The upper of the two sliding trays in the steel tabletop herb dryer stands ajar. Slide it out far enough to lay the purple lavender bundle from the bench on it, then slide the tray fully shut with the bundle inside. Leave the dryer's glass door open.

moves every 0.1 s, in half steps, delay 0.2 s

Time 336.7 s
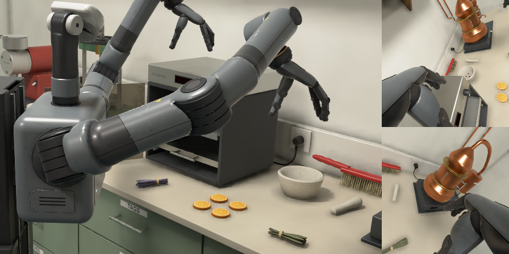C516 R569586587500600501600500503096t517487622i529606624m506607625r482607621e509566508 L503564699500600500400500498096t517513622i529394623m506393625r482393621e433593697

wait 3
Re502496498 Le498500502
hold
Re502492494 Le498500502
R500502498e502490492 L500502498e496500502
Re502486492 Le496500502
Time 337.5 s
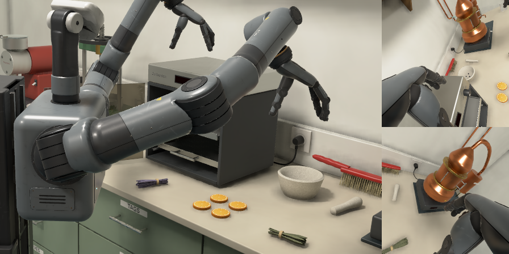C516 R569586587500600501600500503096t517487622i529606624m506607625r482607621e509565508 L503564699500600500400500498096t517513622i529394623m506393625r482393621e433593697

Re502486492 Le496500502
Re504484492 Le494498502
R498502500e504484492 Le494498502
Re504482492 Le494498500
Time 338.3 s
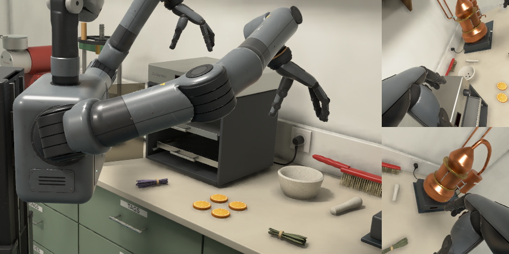C516 R569586587501600501600499503096t517487622i529606624m506607625r482607621e511558504 L504564699500600500400500498096t517513622i529394623m506393625r482393621e431591697

Re504474492 L498500498e488494495
Re504474492 Le486492495
Re504474494 Le486492493
Re504474494 Le488492493
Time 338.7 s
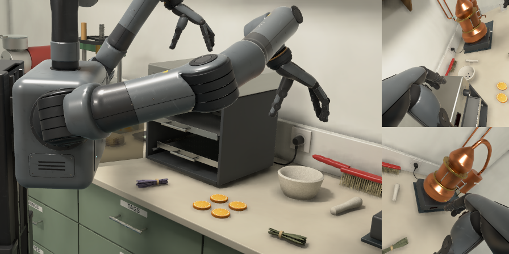C516 R569586587500600501600500503096t517487622i529606624m506607625r482607621e512552503 L503564699500600500400500498096t517513622i529394623m506393625r482393621e428590696

Re504474494 Le486490491
Re504474494 Le486490491
Re504474496 Le487488489
Re504474496 Le485488489
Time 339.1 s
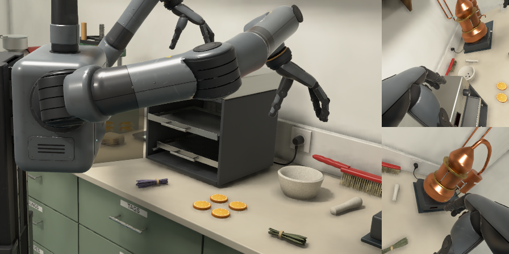C516 R570586587500600501600500503096t517487622i529606623m506607625r482607621e513546501 L503565699500600500400500498096t517513622i529394623m506393625r482393621e425588694

Re502474496 Le485486489
Re502476498 L500498498e485486489
Re502478498 Le487486489
Re502478498 Le487486487
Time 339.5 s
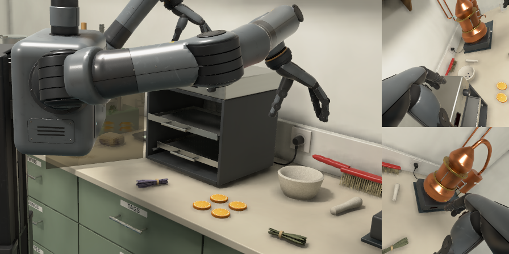C516 R570586587500600501600500503096t517487622i529606623m506607625r482607621e513541501 L503565699500600500400500498096t517513622i529394623m506393625r482393621e422585692

Re502476498 Le485486485
Re502474498 Le483482485
R498500500e502474500 Le483482485
Re502476500 L500498498e483482485
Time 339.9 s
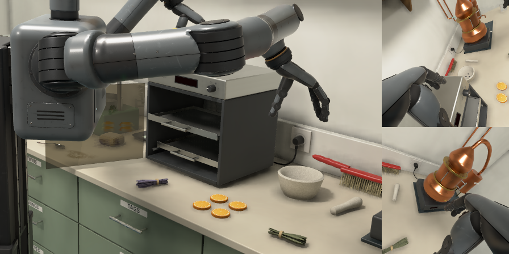C516 R570587587500600501600500503096t517487622i529606623m506607625r482607621e514536501 L503564699500600500400500497096t517513622i529394623m506393625r482393621e419581689

Re502478500 Le485482485
Re502480500 L500498500e487484487
Re502484500 Le489486489
R500498498e500486500 L500498500e489488489
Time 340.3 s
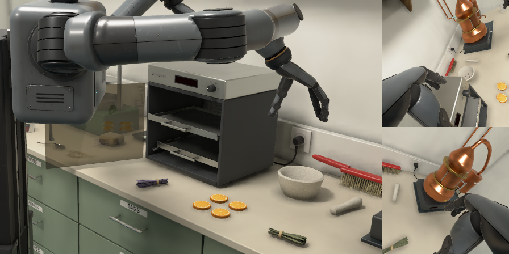C516 R569586587500600501600500503096t517487622i529606623m506607625r482607621e514531501 L503564699500600500400500497096t517513622i529394623m506393625r482393621e416577686

Re500488500 Le490490491
Re500490500 Le492490494
hold
Re500492500 L500496500500502498500e496494496
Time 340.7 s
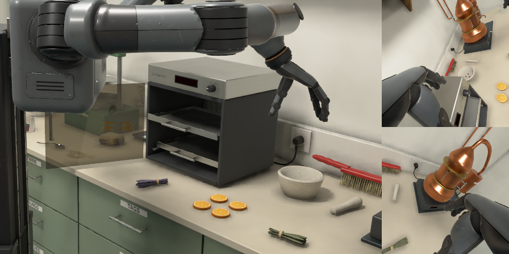C516 R569586587500600501600500503096t517487622i529606623m506607625r482607621e514528501 L503564699500600500400500497096t517513622i529394623m506393625r482393621e414575684

Le496494496
R500498500 L500498500500500500500
hold
hold
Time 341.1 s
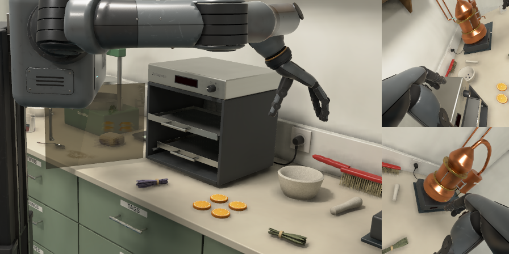C516 R570586587500600501600499503096t517487622i529606623m506607625r482607621e515527501 L503564699500600500400500498096t517513622i529394623m506393625r482393621e413574683

L494504494502494506500t500498501i500502501m500503500r500503500
L487510489505488514500t500492502i499508501m500508500r501508500
L483516487507484520500t500489501i499511501m500512500r501512500
L481522483507480524500t500489501i499511500m500512500r501512500e479458515
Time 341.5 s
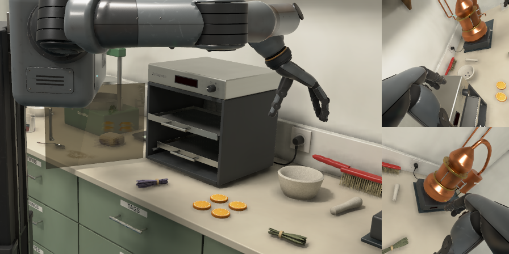C516 R570586587500600501600500503096t517487622i529606624m506607625r482607621e515527501 L502565698495600502400495493096t517510623i529398625m506396625r482397621e412573684

L481528485507476526500t500488500i499511500m500512500r501512500e471448516
L481532485507476526500t500488500i499512500m500512500r501512500e479452515
L481534487507474524500t500489500i499512500m500512500r501512500e481446515
L481540487507472522500t500489500i499510500m500511500r501510500e483448513
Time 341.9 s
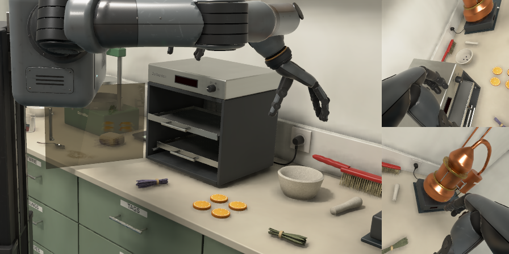C516 R569586587501600501600499503096t517487622i529606623m506607625r482607621e515527501 L497571695475597504406477476065t517495624i527413625m506412625r484413621e408563687

L483544489505470520500t500493500i500503500m500502500r500505500e493464510
L482548491503470518500t500501500i500501500m500501500e502478506
L484556493505468516500t500498500i500502500m500502500r500501500e500482506
L486564497507466512500t500492499i500506499m500504499
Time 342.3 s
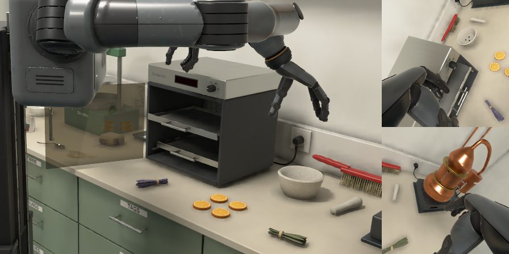C516 R569586587500600501600499503096t517487622i529606623m506607625r482607621e515527501 L493581693460591500418464455049t517485624i526421625m506420625r485421621e406555689

L488570499508466506500t500499500i500502500m500502500
L488576501510468501500t500495500i500503500m500502500
L490580505517470491500t500502500i500498500m500500501
L492580508521476483500
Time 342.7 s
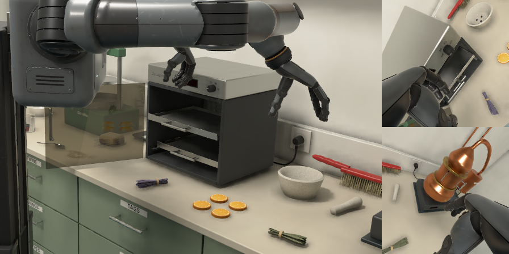C516 R570586587500600501600500503096t517487622i529606623m506607625r482607621e515527501 L490596692454589495435463434042t517482624i526424625m506423624r485422621e405553689

L496570508523482479500i500498500m500499500
L498558506525488475500
L498548506527496473500
L498542506527500473500
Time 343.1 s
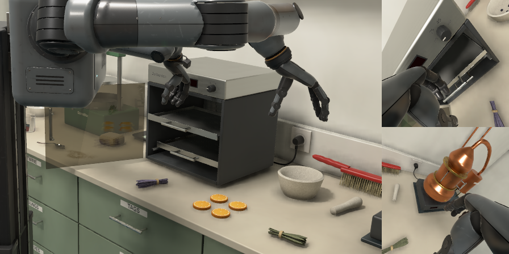C516 R569586587500600501600500503096t517487622i529606623m506607625r482607621e515527501 L489613695470595508442488419044t517483623i526423624m506423625r485422621e400554687

L498534506526502473500
L498526506526504473500
L496522506527504473500
L496520506527506473500
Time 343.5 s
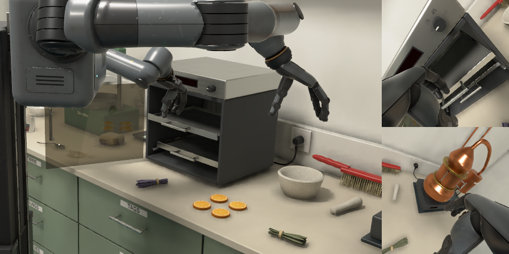C516 R570586587500600501600500503096t517487622i529606623m506607625r482607621e515527501 L489620697486596525441512420044t517483623i526423625m506423625r485422621e394555683

L496516506526508473500
L496512504526508473500
L494508504526508473500
L494508504526510473500e483506483
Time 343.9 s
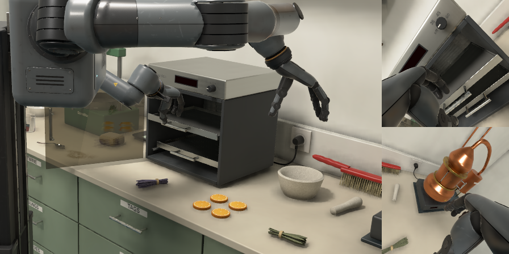C516 R569586587500600501600500503096t517487622i529606623m506607625r482607621e515527501 L488623699506589544442539429044t517483623i526423625m506423625r485422621e388558678

L496506504523510475500e489504489
L496504504519508479500
L496502504515506483500
L496502502511504487500
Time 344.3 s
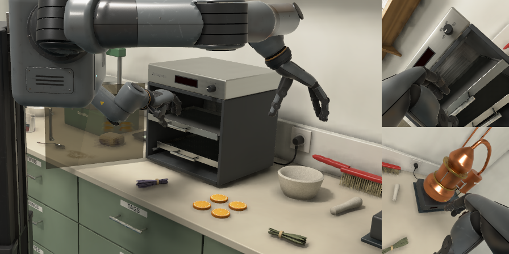C516 R569586587500600501600500503096t517487622i529606623m506607625r482607621e515527501 L488624700524578558446560442044t517483623i526423625m506423625r485422621e386560675

L498500500506502492500
hold
hold
L504512508t500497500i500502500m500503500r500503500
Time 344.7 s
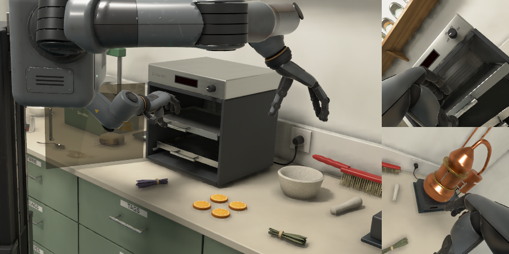C516 R569586587500600501600499503096t517487622i529606623m506607625r482607621e515527501 L488624700530573561449567446044t517483623i526423625m506423625r485422621e385561674

L507524516t500495500i500505500m500505500r500505500
L509530521m500505500r500505500
L509530521t500496500i500504500m500505500r500505500
L509526519t500496500i500504500m500505500r500505500
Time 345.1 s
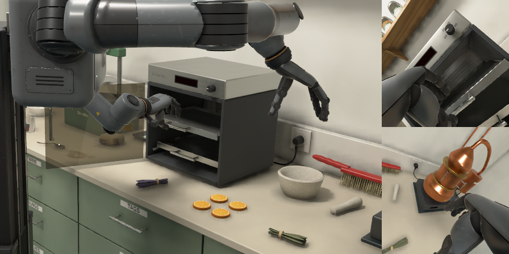C516 R569586587501600501600499503096t517487622i529606623m506607625r482607621e515527501 L489628703530573562449567446036t517480623i526427624m506427625r485427621e387563674

L507522514i500504500m500505500r500505500e516512505
L505518512t500496500i500504500m500505500r500505500e514508505
L505514510t500496500i500504500m500505500r500505500e510508503
L504510508t500496500i500504500m500505500r500505500e508506502
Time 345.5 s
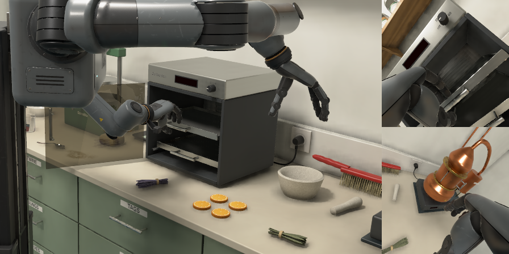C516 R570586587501600501600499503096t517487622i529606623m506607625r482607621e515527501 L490633707530573562449567446027t517476624i525432624m506433625r486433621e390566675

L502508506t500496500i500504500m500505500r500505500
Lt500496500i500504500m500505500r500505500
L500500498t500496500i500504500m500501500r500505500
L491500489t500496500i500505500m500500499r500501500
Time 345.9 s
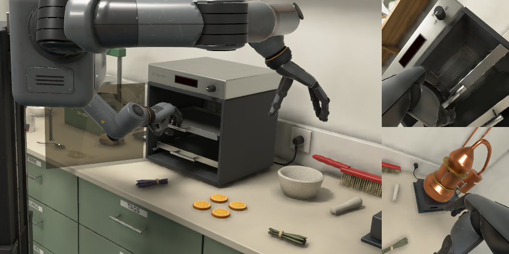C516 R570586587500600501600500503096t517487622i529606623m506607625r482607621e515527501 L491635709530573562449567446017t517471624i525437625m506438625r486438621e391567676

L477500477t500496500i500505500
L464500462500498500500t500495500i500500499
L455500451t500495500i500499500
L451500449t500495500
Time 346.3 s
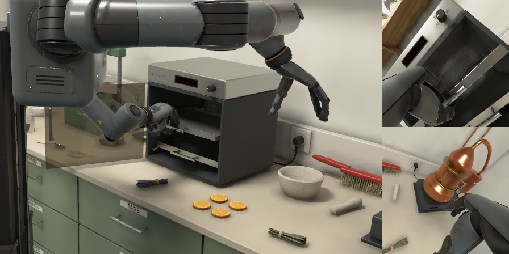C516 R570586587500600501600500503096t517487622i529606623m506607625r482607621e515527501 L487635704530573562449567446011t517466624i525439625m506437624r486439621e388566674

L451498451t500495500
L460500460t500496500e481486489
L473500473t500498499i500504499r500502499
L487500487t500493497i499508498m500503499
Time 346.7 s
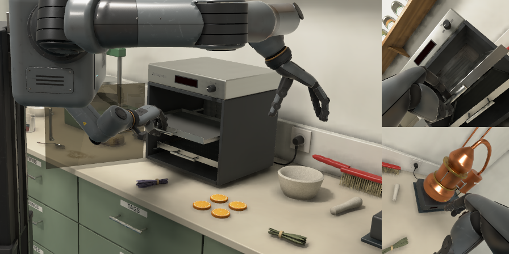C516 R569586587500600501600500503096t517487622i529606623m506607625r482607621e515527501 L477635694530573562449567446008t517461624i525437625m506436625r486439621e382563670

Lt501487495i499511497m500505498r500502499
Lt502485494i499511496m500505498
hold
Lt501489496i499507498m500503499
Lt500497499i500502500m500501500r500501500
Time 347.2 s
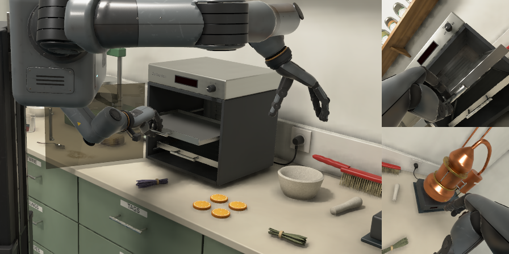C516 R570586587500600501600500503096t517487622i529606623m506607625r482607621e515527501 L476635692530573562449567446006t517460623i525438625m506437624r486440621e381562669

L498498498t500501500i500499500m500499500r500499500
L498498498t500502500i500499500m500499500r500498500
L498498498t500502500i500498500m500498500r500497500
Lt500502500i500498500m500497500r500497500
L498498498t500507500i500495500m500494500r500494500
L498496498t500514500i501491499m500489500r499490500
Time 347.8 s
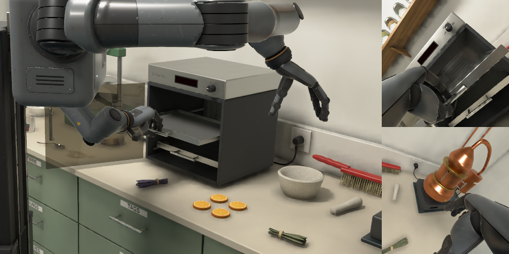C516 R570586587500600501600500503096t517487622i529606623m506607625r482607621e515527501 L475635692530573562449567446011t517463623i525436625m506435625r486438621e381562669

L498494494t500518500i501487499m500485500r499489500
L495488486498496500500t500520500i501485499m500484500r499488501
L487484473494492500500t500518500i501486500m500485500r499487501
L484488463490484499500m500492500r499488500
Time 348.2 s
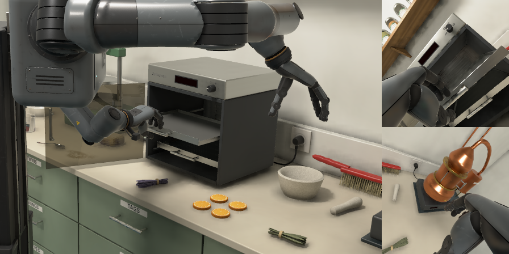C516 R570586587500600501600500503096t517487622i529606623m506607625r482607621e515527501 L475633690529573562449567445044t517481623i526422624m506419625r485425621e380562669

L486496459486476497500m500498500
L490508463482470497500m500502500
L492518469482468497500
L495526478482470497500e506550458
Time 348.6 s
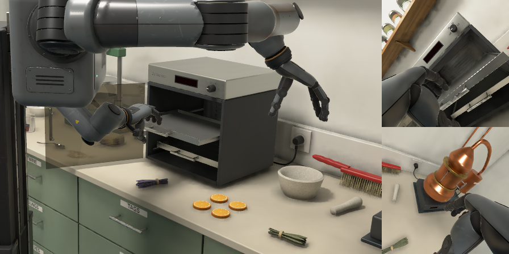C516 R569586587500600501600499503096t517487622i529606623m506607625r482607621e515527501 L472633683522578559459562433064t517493623i527414625m506412625r484414621e377568660

L497530486480470495500e512546463
L498534492480468493500e514546461
L500536496480468493500
L502538500482470493500
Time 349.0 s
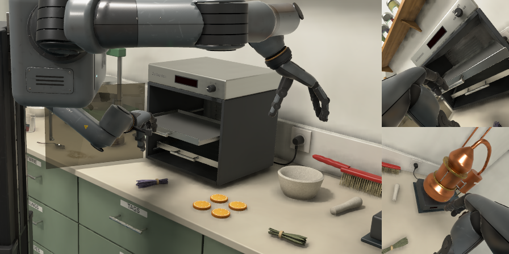C516 R570586587500600501600500503096t517487622i529606623m506607625r482607621e515527501 L470639678512585551478553418063t517493623i527414625m506413625r484413621e379578651

L502540502482470493500
L504542508480468491500
L507542514480468491500
L507544516482470491500
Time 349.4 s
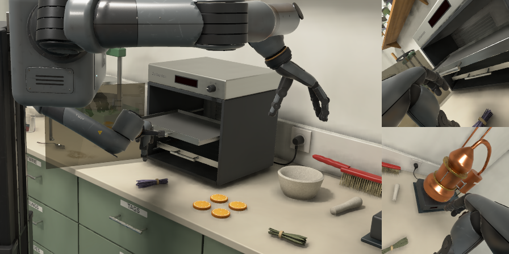C516 R569586587501600501600499503096t517487622i529606623m506607625r482607621e515527501 L470648678506591541502541409063t517493623i527414625m506413625r484413621e384587643

L507542518483472489500e529528482
L505534516484474491500e527524487
L503524514486476491500
L501514510488482493500
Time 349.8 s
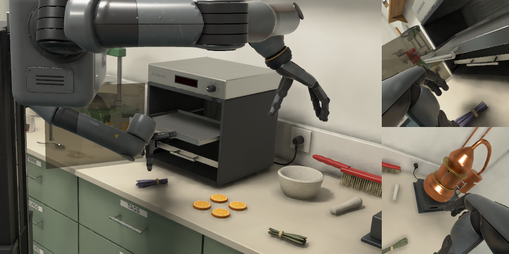C516 R570586587500600501600499503096t517487622i529606623m506607625r482607621e515527501 L472657681506595530526527407063t517493623i527414625m506413625r484413621e390594638

L502506504490488495500
hold
L500500500500498500500
hold
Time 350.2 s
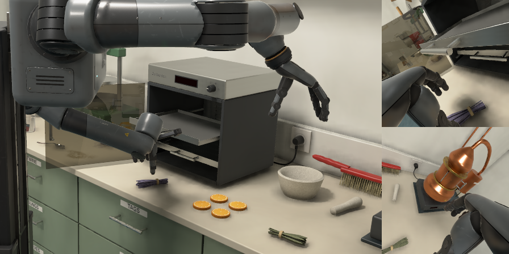C516 R569586587500600501600500503096t517487622i529606624m506607625r482607621e515527501 L472660682507597523538519409063t517493623i527414625m506413625r484413621e393596636

hold
L506512506496504500500t500496500i500503500m500503500r500503500
L511526513494508498500t500494500i500505500m500505500r500505500
L511532515494510498500i500505500m500505500
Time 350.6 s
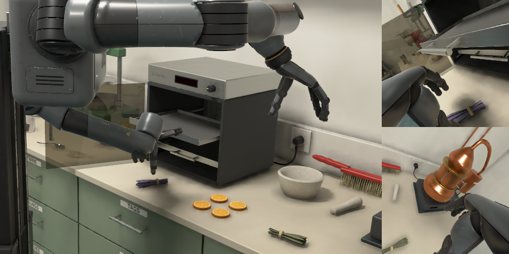C516 R569586587500600501600499503096t517487622i529606623m506607625r482607621e515527501 L472660682506597523538519409063t517493623i527414625m506413625r484413621e393596637

L509532511496508498500t500495500i500505500m500505500r500505500
L508530506496506498500t500496500i500505500m500505500r500505500
L506528504498506500500t500496500i500505500m500505500r500505500
L504526502498504500500t500496500i500505500m500505500r500505500
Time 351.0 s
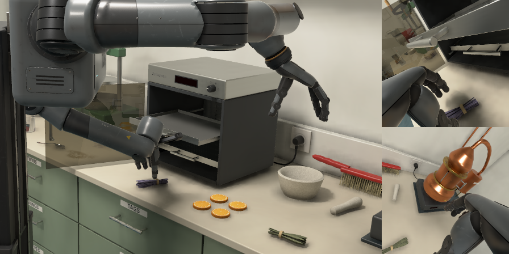C516 R569586587500600501600499503096t517487622i529606623m506607625r482607621e515527501 L475667685509598518533514407051t517487623i527420625m506419625r484419621e395597639

L502524502t500496500i500505500m500505500r500505500e506500508
L500518502498500498500t500496500i500505500m500505500r500505500
L502514500t500496500i500505500m500505500r500505500
L500512500498500500500t500496500i500505500m500505500r500505500
